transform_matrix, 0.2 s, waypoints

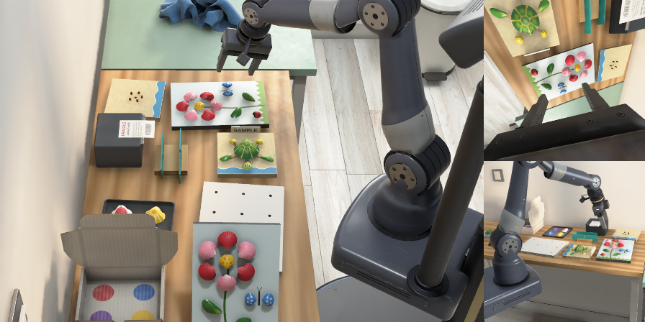R 564 -84 976, 31 -7 -95, 77 60 21, 70. Camera -189 1253 2230, 33 -61 -72, -86 -51 4
matrix: -0.550 0.775 0.311 0.564 0.799 0.597 -0.072 -0.084 -0.241 0.209 -0.948 0.976; gripper: 0.070

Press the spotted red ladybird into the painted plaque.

done
